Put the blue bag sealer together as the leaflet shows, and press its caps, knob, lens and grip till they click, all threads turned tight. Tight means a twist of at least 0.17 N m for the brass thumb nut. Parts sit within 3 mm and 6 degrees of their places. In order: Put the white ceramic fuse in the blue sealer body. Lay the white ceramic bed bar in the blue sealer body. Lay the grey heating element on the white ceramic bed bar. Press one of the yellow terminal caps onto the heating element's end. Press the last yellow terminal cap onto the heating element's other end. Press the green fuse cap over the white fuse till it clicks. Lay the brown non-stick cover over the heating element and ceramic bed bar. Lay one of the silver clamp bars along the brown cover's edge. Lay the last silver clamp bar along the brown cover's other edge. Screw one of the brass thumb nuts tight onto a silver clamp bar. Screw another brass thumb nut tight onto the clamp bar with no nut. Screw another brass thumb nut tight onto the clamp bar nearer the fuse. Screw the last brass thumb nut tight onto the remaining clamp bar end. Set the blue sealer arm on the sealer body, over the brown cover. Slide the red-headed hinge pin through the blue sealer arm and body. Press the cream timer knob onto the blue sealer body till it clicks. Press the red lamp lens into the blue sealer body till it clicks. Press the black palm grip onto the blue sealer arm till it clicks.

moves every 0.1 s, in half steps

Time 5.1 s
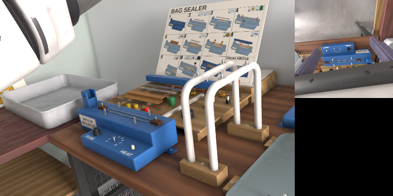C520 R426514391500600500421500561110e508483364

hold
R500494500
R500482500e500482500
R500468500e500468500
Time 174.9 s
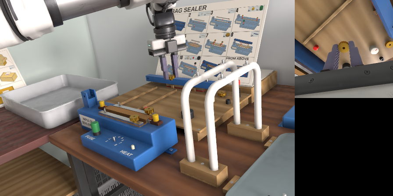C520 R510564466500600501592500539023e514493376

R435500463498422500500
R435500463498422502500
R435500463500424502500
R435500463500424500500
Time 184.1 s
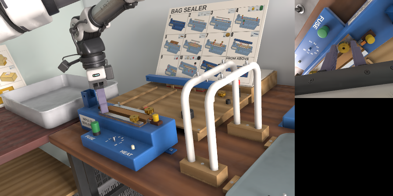C520 R460572437501600500471500596031e514484370

R500500500500386500500
R500500500500386500500
R500500500498384500500
R500500500498384500500
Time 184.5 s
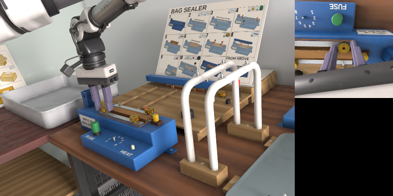C520 R460572437501600500409501542031e514485370

R500500500500386500500e504510496
R500500500500386500500
R500500500500392500500
R500500500500432500500
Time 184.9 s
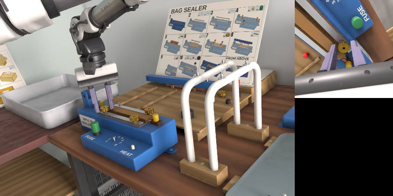C520 R460572437500600500407500463031e515486370

R500500500500474500500
hold
R500500500500500500483
hold
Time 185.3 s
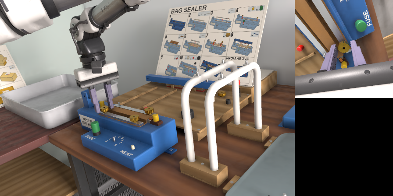C520 R460572437500600500412500452031e515486370

hold
hold
hold
hold
R500500500500546500500
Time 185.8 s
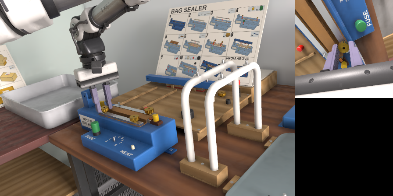C520 R460572437500600500412500452023e515486370

R500500500500592500500
R500500500500614500500
R500500500500614500500
R500500500500614500500
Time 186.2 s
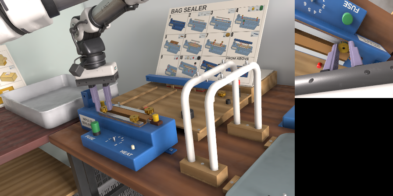C520 R460572437500600500403500524023e514485370

R500500500500616500500
R500500500500616500500
R500500500500614500500
R500500500500614500500
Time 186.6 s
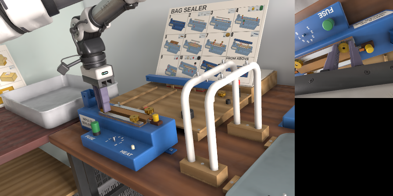C520 R460572437500600500452500588023e514484370

R500500500500616500500
R500500500500616500500
R500500500500614500500
R500500500500614500500
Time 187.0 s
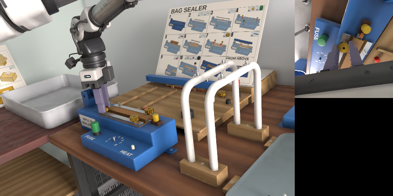C520 R460572436500600500533500594023e514483370

R500500500500616500500
R500500502500616500500
R500500502500614500500
R500500502500614500500
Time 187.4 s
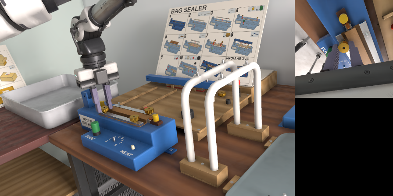C520 R460572436500600500592500539023e513482370

R500500502500616500500
R500500502500616500500
R502500502500614500500e498498502
R502500502500614500500
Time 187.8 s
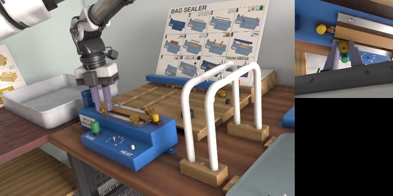C520 R460572436500600500591500458023e513480371

R502500502500616500500
R502500502500616498500
R502500502500616500500
R502500502500616500500
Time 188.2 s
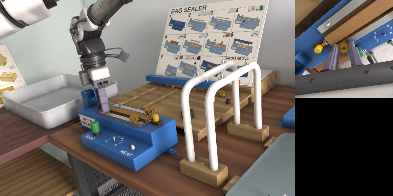C520 R460572436500600500530500404023e512479371

R502500500500616500500
R502500500500614498500
R502498500500606498510
R502498500500568500508
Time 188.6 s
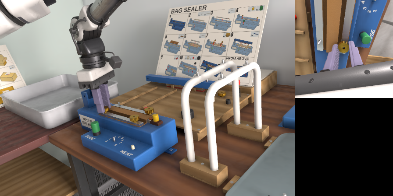C520 R460572437500600500451500413023e511476372

R502498500500528500500
hold
hold
hold
hold
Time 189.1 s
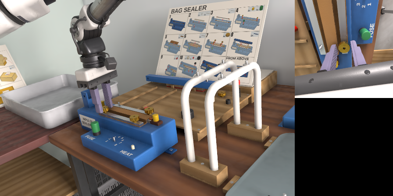C520 R460571437500600500441500420031e511476372

hold
R500502500500482500500
R500504500500462500500
R500504500500430500500
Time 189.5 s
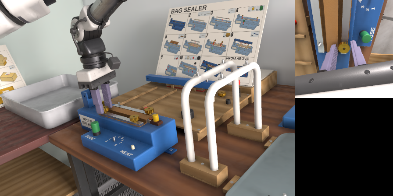C520 R460572437500600500457500410031e512476372

R500500500500402500500
R500500500500388500500
R500500500500386500500
R500500500500386500500
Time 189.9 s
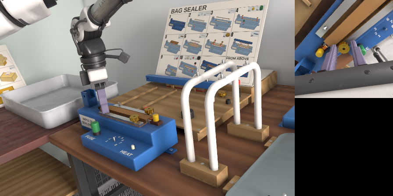C520 R460572437500600500535500406031e512478371

R500500500500386500500
R500500500500384500500
R500500500500384500500
R500500500500386500500e504514498
